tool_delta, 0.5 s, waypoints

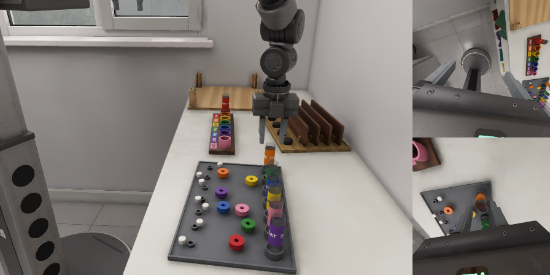R 174 358 757, 0 100 0, 100 0 -6, 41. L -295 55 1279, 0 100 0, 85 0 -52, 110. Camera 473, 0 42 91, 100 0 0

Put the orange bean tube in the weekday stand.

R499499522500500500500 L500500500
